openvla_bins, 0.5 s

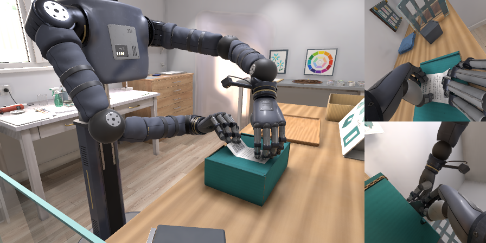R 150 56 639, 37 64 -68, 38 -77 -51, 0, tips 16 40 124, 21 51 124, 5 52 125, -12 48 120, -27 50 109. L 203 76 595, 4 96 29, 19 -29 94, 36, tips 15 -20 124, 21 -70 125, 4 -71 125, -13 -72 122, -28 -74 109. Base. Camera 1195, -2 -96 -29

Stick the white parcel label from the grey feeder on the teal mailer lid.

128 124 127 128 128 128 14 130 116 131 129 135 129 128 134 129 128 132 128 128 132 128 128 130 128 128 128 128 57 128 123 126 127 133 128 128 130 128 128 128 128 128 128 128 128 128 128
